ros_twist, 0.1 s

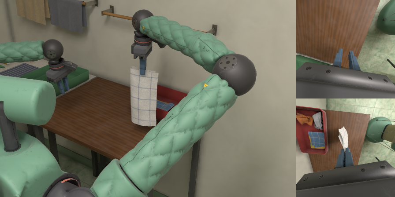R 693 12 329, 0 0 -100, -95 -32 1, 2. L 586 375 181, 18 0 -98, -98 0 -18, 20. Camera -357 -710 903, 73 48 -48, 56 -83 2

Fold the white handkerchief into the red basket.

right_twist: {linear: {x: 0.036, y: 0.006, z: 0.014}, angular: {x: 0.04, y: 0.03, z: 0.55}}
right_gripper: {position: 0.003}
left_twist: {linear: {x: -0.001, y: 0.009, z: -0.001}, angular: {x: 0.00, y: 0.00, z: 0.00}}
left_gripper: {position: 0.020}
